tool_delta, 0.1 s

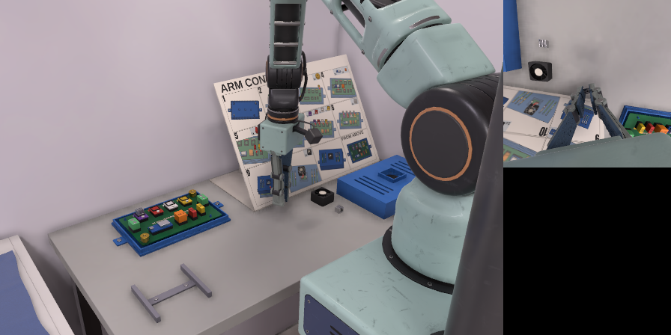R 58 552 962, -1 100 1, -48 1 -88, 13. Base. Camera 598, -1 45 89, 100 1 0

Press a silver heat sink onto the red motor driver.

R480521472501500486487
